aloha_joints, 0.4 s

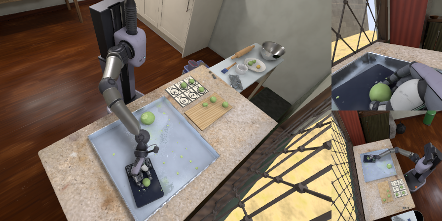R joints 108 62 46 56 50 44 -34, 598 -618 47, 73 -19 -66, -25 -97 0, 19, tips 12 17 105, 12 60 106, 5 37 62, -8 34 56. Torso joints 596. Base. Camera 701 -772 863, -24 54 -81, 85 52 10
[1.877, 1.087, 0.803, 0.977, 0.878, 0.762, -0.598, 0.24, 0.012, 0.017, 0.105, 0.012, 0.060, 0.106, 0.005, 0.037, 0.062, -0.008, 0.034, 0.056, 0.596, 0.000, 0.000, 0.000]

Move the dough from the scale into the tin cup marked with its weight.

[1.976, 1.105, 0.812, 0.999, 0.915, 0.821, -0.703, 0.16, 0.012, 0.021, 0.104, 0.013, 0.056, 0.105, 0.006, 0.037, 0.060, -0.008, 0.034, 0.054, 0.596, 0.000, 0.000, 0.000]
